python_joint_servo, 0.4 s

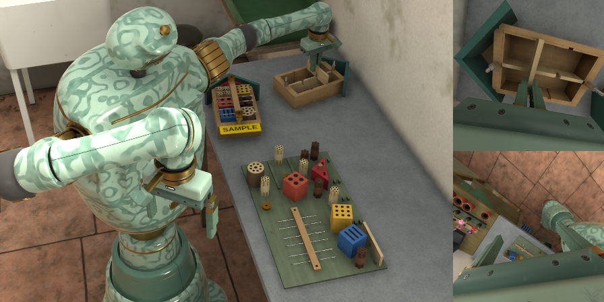R joints 148 41 -113 86 -103 135 -113, 440 -261 456, -1 0 -100, -96 -26 1, 110. L joints 137 121 -108 58 102 -116 -46, 75 788 80, -1 0 -100, -39 -92 0, 6. Torso joints 347. Base. Camera 968 -748 1262, -48 57 -67, 77 64 -2
right.servo_j([2.591, 0.722, -1.971, 1.508, -1.801, 2.354, -1.975])
right.gripper.move(0.110)
left.servo_j([2.387, 2.118, -1.879, 1.011, 1.778, -2.020, -0.797])
left.gripper.move(0.006)
torso.move(0.347)
base.move(0.000, 0.000, 0.000)

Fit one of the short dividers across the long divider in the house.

right.servo_j([2.589, 0.716, -1.970, 1.505, -1.801, 2.354, -1.973])
left.servo_j([2.420, 2.117, -1.933, 0.973, 1.748, -1.962, -0.842])
left.gripper.move(0.000)
